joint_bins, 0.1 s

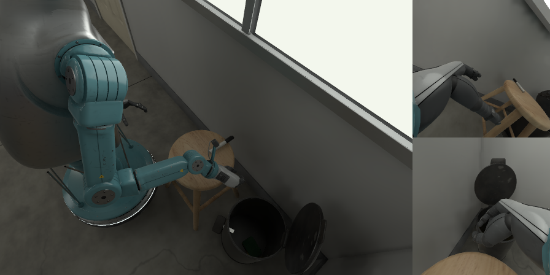R joints -9 9 16 109 -20 -43 106, 432 -449 500, 63 9 -77, 8 -100 -5, 6, tips 16 31 122, 17 62 123, 6 44 72. L joints -18 23 -33 86 7 36 73, 247 67 479, 26 -93 -25, -96 -28 6, 96, tips 15 12 123, 21 -106 124, 4 -106 125. Torso joints 86. Camera 122 -638 1292, 33 42 -84, 80 -60 1

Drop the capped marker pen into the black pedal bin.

129 127 112 136 110 112 142 78 128 128 128 128 128 128 128 128 128 128 128 128 128 128 128 128 255 128 128 128 128 128 128 128 128 128 128
